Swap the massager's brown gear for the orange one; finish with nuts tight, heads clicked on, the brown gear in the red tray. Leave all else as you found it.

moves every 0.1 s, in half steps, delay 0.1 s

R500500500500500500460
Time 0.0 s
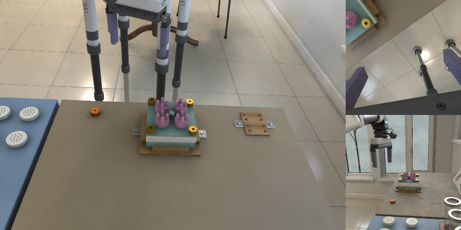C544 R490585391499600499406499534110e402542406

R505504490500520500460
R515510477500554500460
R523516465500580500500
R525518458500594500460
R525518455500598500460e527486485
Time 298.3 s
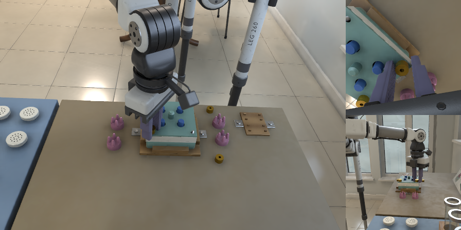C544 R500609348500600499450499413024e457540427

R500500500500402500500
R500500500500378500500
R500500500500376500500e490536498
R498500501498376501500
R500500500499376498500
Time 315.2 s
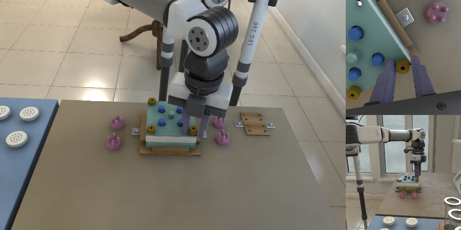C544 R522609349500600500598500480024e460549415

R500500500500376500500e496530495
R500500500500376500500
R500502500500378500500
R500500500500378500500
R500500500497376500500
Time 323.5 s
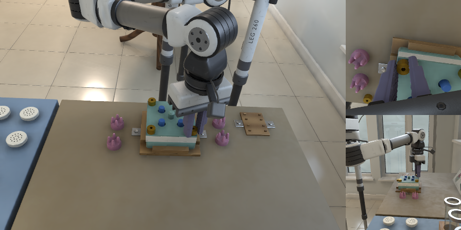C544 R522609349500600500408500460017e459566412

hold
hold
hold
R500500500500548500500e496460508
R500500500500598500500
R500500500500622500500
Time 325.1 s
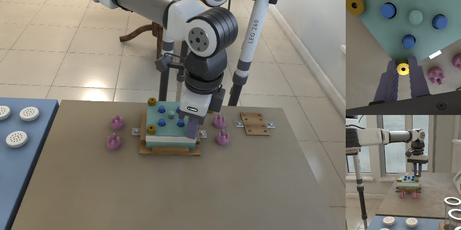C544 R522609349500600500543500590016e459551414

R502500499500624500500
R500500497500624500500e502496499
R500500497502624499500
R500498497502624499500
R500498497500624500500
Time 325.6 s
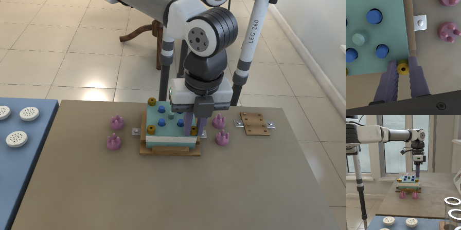C544 R522609349500600500600500502016e460547415

R500498497500624500500
R500498497500624500500e507476502
R500498497500624500500
R500498497500622500500
R500498497500622500500e508478501
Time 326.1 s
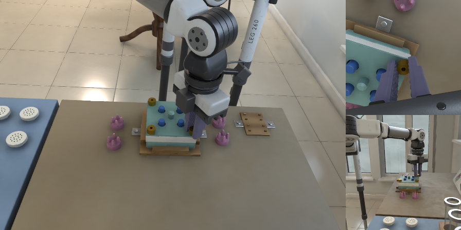C544 R522609349500600500547500412016e461540416

R500498497502618499510
R500498497502588499508e506486500
R500498497500550500500
R500498497500520500500
R500500500
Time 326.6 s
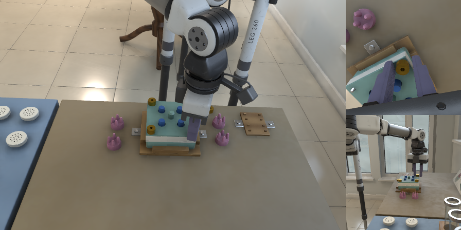C544 R522609349500600500473500404024e463535416

hold
R500500500500500500500
R500500500
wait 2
R500500500500452500500
R500500500500402500500
R500500500500378500500
R500502500498376501500
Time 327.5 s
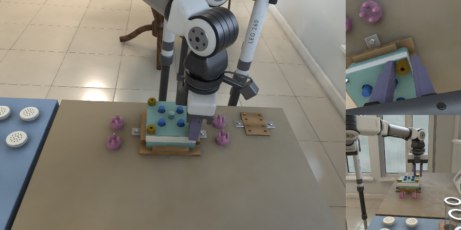C544 R522609349500600500494500400024e462538416

R500500500497376500500e489540496
R498500501500378500500
R498500501500378500500
R500502500497376500500
R500500500497376500500
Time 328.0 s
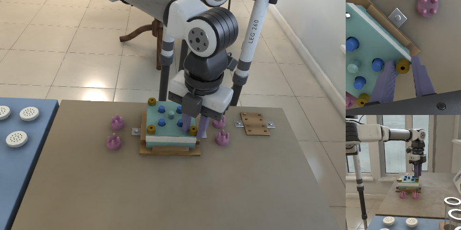C544 R522609349500600501586500449024e460546415

R500500500500376500500
R500500500500376500500
R500502500500378500500
R500500500497378500500
R500500500499376498500
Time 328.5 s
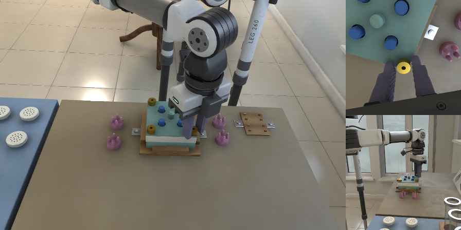C544 R522609349500600500577500563024e459552414

R500500500500376500500
R500500500500376500500
R500500500497376500500
R500500500497376500500
R500502500500378500500
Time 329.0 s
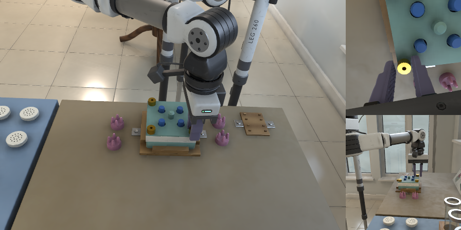C544 R522609349500600500489500599024e459557414

R500500500500378500500
R500500500500376500500
R500500500498376501500
R500500500498376501500e500518497
R500500500499382498487
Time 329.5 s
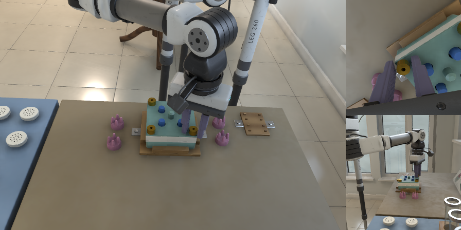C544 R522609349500600500403500524024e459561413

R500500500500414500500
R500500500500450500500
R501500502500478500500
hold
hold
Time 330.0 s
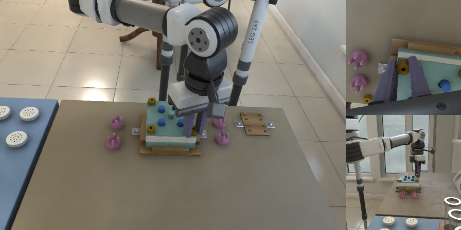C544 R522609349500600500408500460017e459563413

hold
hold
R500500500500550500500
R500500500500598500500
R500500500500622500500
R500500500503624500500e500494500
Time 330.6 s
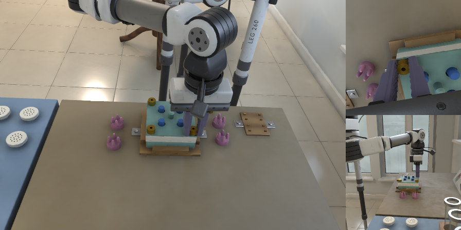C544 R522609349500600500400500503017e459562413

R500500500503624500500
R502500499500624500500
R500500500500624500500
R502500499500624500500
R502500499500624500500
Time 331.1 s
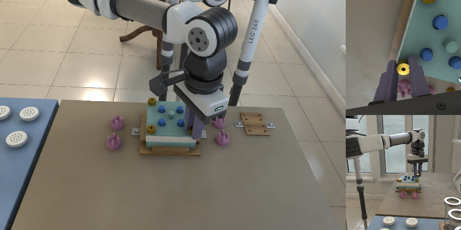C544 R522609349500600500458500591017e459559413

R502500499502624499500
R502500499502622499500
R502500499502622499500e503486500
R502500499500624500500
R502500499500624500500
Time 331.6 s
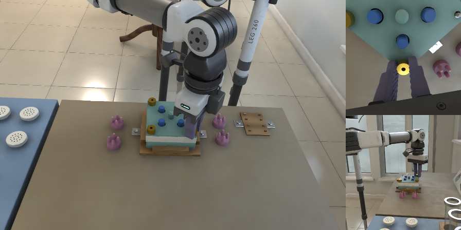C544 R522609349500600500553500585017e459554414

R500500497500624500500
R500500497502624499500
R500500497502624499500e504484499
R500500497500624500500
R500500497500624500500
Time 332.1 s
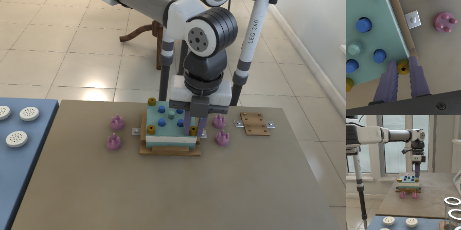C544 R522609349500600500598500480017e460548415

R500500497500624500500
R500500497502624499500
R500500497502624499500
R500500497501624502500
R500500497501618502510e510474499
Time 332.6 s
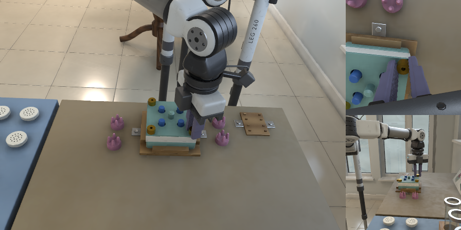C544 R522609349501600500526500403017e461541416

R500500497500586500507
R500500497500550500500
R500500497500522500500
hold
hold
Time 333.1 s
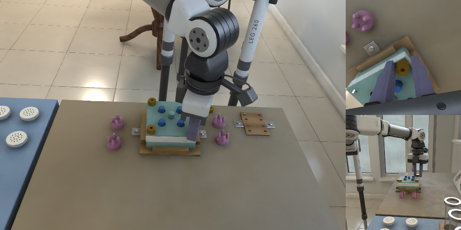C544 R523609349500600500471500404024e463537416

hold
hold
R500500500500450500500
R500500500500402500500
R500500500500378500500
R500500500499376498500
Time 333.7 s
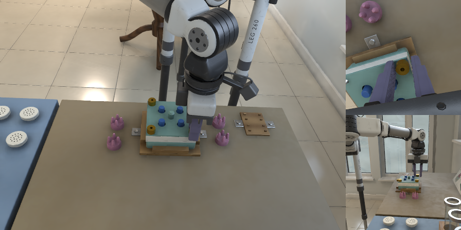C544 R522609349500600500504500400024e462539416

R500500500497376500500
R498502501497376500500
R498500501498376501500
R500500500500376500500
R502502499500376500500
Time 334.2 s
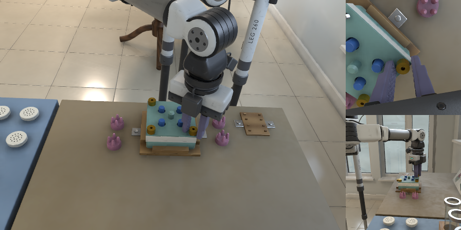C544 R522609349500600500591500459024e460546415

R500502500499376498500
R500500500497376500500
R500500500497376500500
R500502500500376500500e499530493
R500502500500376500500
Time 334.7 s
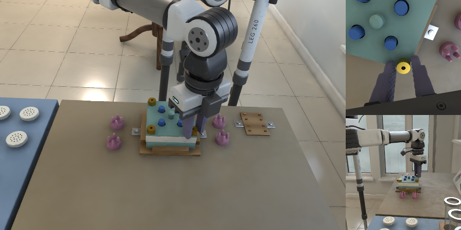C544 R522609349500600500577500564024e459552414

R500500500500376500500
R502500499499376498500
R500500500499376498500
R500502500497376500500
R500502500498376501500
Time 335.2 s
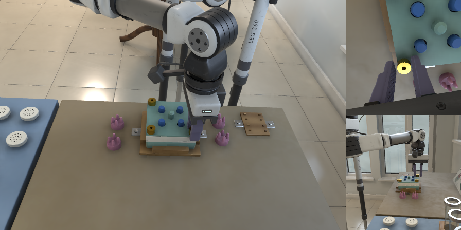C544 R522609349500600500477500597024e459558413

R500502500500378500500
R500502500500376500500
R499502498499376498500
R499502498499376498500
R499502498499382498487
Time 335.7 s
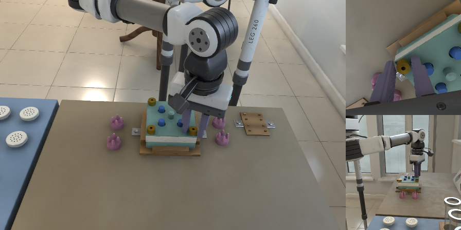C544 R522609349500600500403500523024e459561413

R500502500498414501500
R502502499498450501500
R502502499500478500500
hold
hold
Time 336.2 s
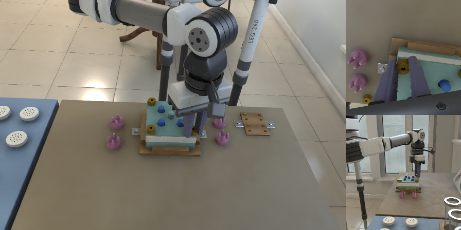C544 R522609349500600500409500459017e459563413

hold
hold
R502502499500546500500
R502502499500592500500e500498500
R502502499500614500500
R502502499502616499500
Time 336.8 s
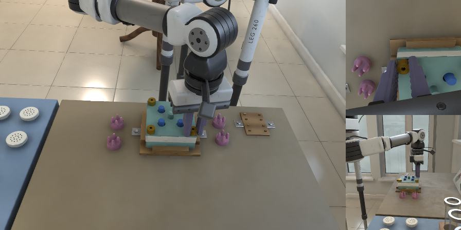C544 R522609349500600500401500488017e459562413

R502502499502616499500
R502502499502616499500
R502502499500616500500
R502502499500618500500e500488503
R502502499500618500500
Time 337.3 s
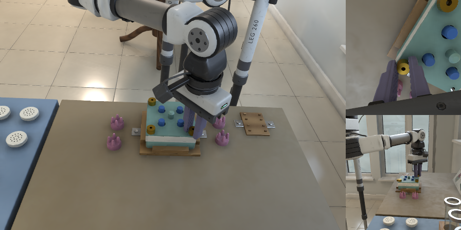C544 R522609349500600500437500578017e459559413

R502502499500616500500
R502500499502616499500
R502500499502616499500e502490499
R502500499502616499500
R502502499500616500500
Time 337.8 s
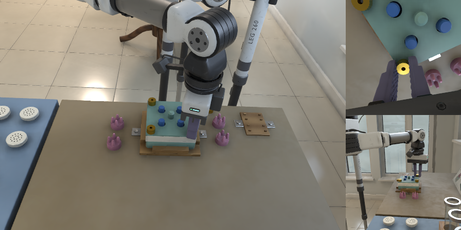C544 R522609349500600500534500594017e459555414

R502502499500618500500
R502502499502612499500
R502500499502586499500
R502502499500558500500
R502502499500544500500
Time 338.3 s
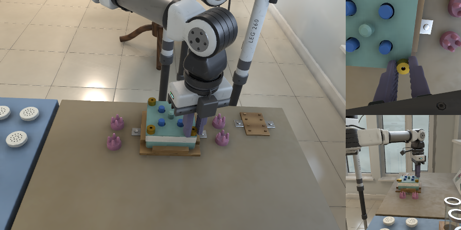C544 R522609349500600500596500528017e459551414

R502500499500540500500
R502500499500540500500
R502500499502544499500
R502500499502570499500
R502500499500598500500e503486503
